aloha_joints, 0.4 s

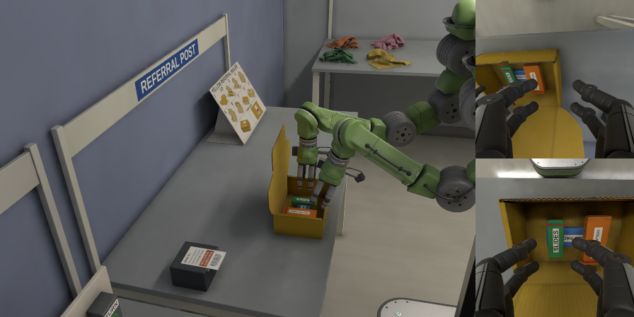R joints -19 5 47 58 125 141 54, 526 -46 911, 1 0 -100, -1 100 0, 47, tips 18 -32 146, 18 31 146, -18 31 146, -18 -31 146. L joints -7 -38 75 84 140 128 47, 459 130 976, 30 -13 -95, 12 99 -10, 47, tips 18 32 146, 18 -32 147, -18 -32 146, -18 32 147. Torso joints 749. Base. Camera 355 1283 1763, 26 -83 -49, -96 -27 -6
[-0.115, -0.671, 1.305, 1.474, 2.438, 2.240, 0.813, 0.38, 0.018, 0.032, 0.146, 0.018, -0.032, 0.147, -0.018, -0.032, 0.146, -0.018, 0.032, 0.147, -0.328, 0.085, 0.820, 1.014, 2.186, 2.462, 0.934, 0.37, 0.018, -0.032, 0.146, 0.018, 0.031, 0.146, -0.018, 0.031, 0.146, -0.018, -0.031, 0.146, 0.749, 0.000, 0.000, 0.000]

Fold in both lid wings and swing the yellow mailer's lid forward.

[0.071, -0.343, 1.414, 0.968, 2.427, 2.319, 0.047, 0.35, 0.018, 0.031, 0.147, 0.018, -0.030, 0.147, -0.018, -0.031, 0.147, -0.018, 0.031, 0.147, -0.159, -0.077, 1.073, 1.020, 2.107, 2.553, 0.484, 0.36, 0.018, -0.031, 0.146, 0.018, 0.030, 0.147, -0.018, 0.030, 0.147, -0.018, -0.031, 0.147, 0.749, 0.000, 0.000, 0.000]
